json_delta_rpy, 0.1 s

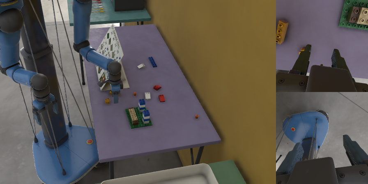R 229 -231 929, 0 0 -100, 0 -100 0, 94. L 321 177 830, 1 0 -100, 75 -66 0, 50. Base. Camera 1178 -771 1969, -45 62 -65, 79 62 4

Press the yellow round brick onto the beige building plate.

{"left": {"position": {"x": -15.0, "y": -0.9, "z": -4.3}, "rotation": {"roll": 0.0, "pitch": 0.0, "yaw": -0.2}}}
